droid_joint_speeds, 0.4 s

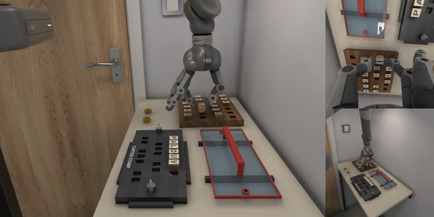R joints 4 52 20 105 -42 33 -139, 576 113 91, 1 0 -100, -98 18 -1, 18, tips 0 -22 175, 30 103 173, 0 20 177, -30 100 174. Torso joints 949. Camera 347 -590 354, 13 92 -36, 99 -16 -4

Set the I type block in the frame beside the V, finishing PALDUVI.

[0.47, -0.27, -0.03, 0.53, -0.05, -0.29, -0.15, 0.98, 0.000, 0.000, 0.000, 0.000, 0.000, 0.000, 0.000, 0.000, 0.000, 0.000, 0.000, 0.000, 0.000]
